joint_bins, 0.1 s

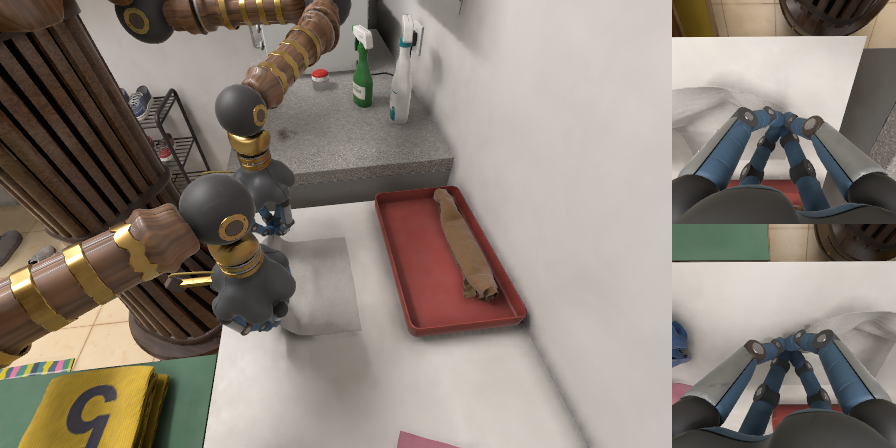R joints 56 85 -94 116 84 -89 -10, 610 -255 893, 0 0 -100, 34 94 0, 3, tips 0 -7 180, 13 -1 174, 4 16 175, -4 6 181. L joints 22 92 -98 118 87 -82 76, 513 -45 893, 0 0 -100, -94 34 0, 3, tips 0 9 181, 12 1 176, 2 -14 177, -5 -3 181. Torso joints 253. Base. Camera 834 -444 1419, -26 62 -74, 94 33 -5

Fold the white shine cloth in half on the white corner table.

124 128 130 124 129 127 127 0 128 128 128 128 128 128 128 128 128 128 128 128 130 128 129 126 129 127 124 0 128 128 128 128 128 128 128 128 128 128 128 128 128 128 128 128
